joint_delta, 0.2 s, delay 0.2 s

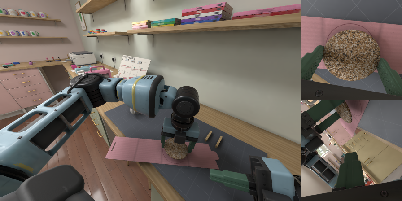R joints -40 128 61 126 -12 23 -154, 402 -41 962, -8 93 -36, -33 -37 -87, 0. L joints 130 27 -93 106 97 -89 96, 472 79 906, 1 0 -100, 29 -96 0, 90. Torso joints 341. Base. Camera 214 45 1264, 74 43 -52, 50 -87 0

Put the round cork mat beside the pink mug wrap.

L492502496500492505497490
